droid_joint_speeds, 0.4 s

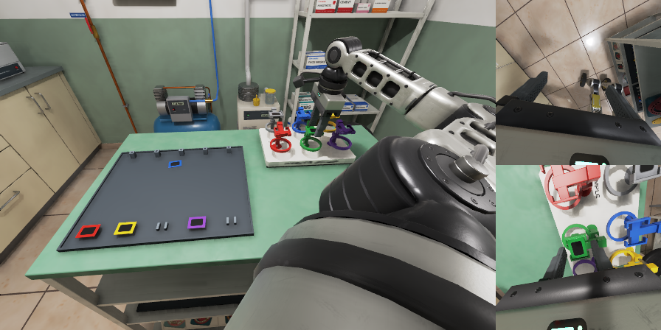R joints 111 114 -94 94 81 -98 -60, 228 -632 983, 11 -6 -99, 63 -77 12, 46. L joints -30 124 33 98 118 -84 25, 420 358 1068, 0 0 -100, 0 -100 0, 110. Torso joints 400. Base. Head -55 40. Camera 89 -70 1283, 44 -63 -64, -82 -57 0

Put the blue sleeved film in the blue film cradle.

[-0.01, -0.06, 0.13, 0.02, 0.03, -0.13, 0.06, 0.58, 0.00, 0.00, 0.00, 0.00, 0.00, 0.00, 0.00, 0.00, 0.000, 0.000, 0.000, 0.000, 0.00, 0.00]
